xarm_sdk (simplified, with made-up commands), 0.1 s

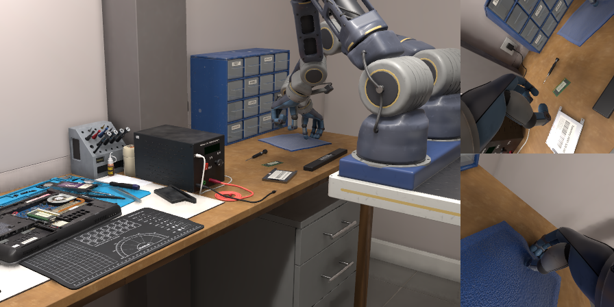R 750 -501 765, 7 -2 -100, -32 -95 0, 16, tips 13 24 105, 17 52 106, 4 53 105, -10 54 102. L 616 -112 874, 0 0 -100, -98 18 0, 12, tips 14 -22 90, 14 -57 92, 6 -36 62, -9 -34 55. Camera -233 1266 1238, 58 -77 -26, -80 -61 0
right.set_servo_cartesian([749.7, -500.8, 764.5, -180.0, -4.0, -19.0])
right.set_gripper_position(164)
right.move_thumb(12.7, 23.9, 104.6)
right.move_index(17.5, 51.5, 105.8)
right.move_middle(3.5, 52.7, 105.1)
right.move_ring(-10.3, 53.7, 102.4)
left.set_servo_cartesian([616.1, -111.7, 873.7, -179.9, 0.0, -100.4])
left.set_gripper_position(127)
left.move_thumb(14.3, -21.9, 90.5)
left.move_index(14.5, -56.9, 91.5)
left.move_middle(5.6, -36.2, 62.1)
left.move_ring(-8.5, -33.8, 55.2)

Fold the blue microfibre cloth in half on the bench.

right.set_servo_cartesian([749.6, -500.9, 761.3, -179.9, -3.9, -19.0])
right.set_gripper_position(66)
right.move_thumb(12.7, 28.9, 104.6)
right.move_index(17.5, 44.5, 105.8)
right.move_middle(3.5, 47.7, 105.1)
right.move_ring(-10.3, 48.7, 102.4)
left.set_servo_cartesian([616.1, -111.6, 873.6, -179.9, -0.1, -100.4])
left.set_gripper_position(129)
left.move_thumb(14.5, -21.3, 89.9)
left.move_index(14.8, -56.9, 91.8)
left.move_middle(5.6, -36.2, 62.2)
left.move_ring(-8.6, -34.2, 55.0)
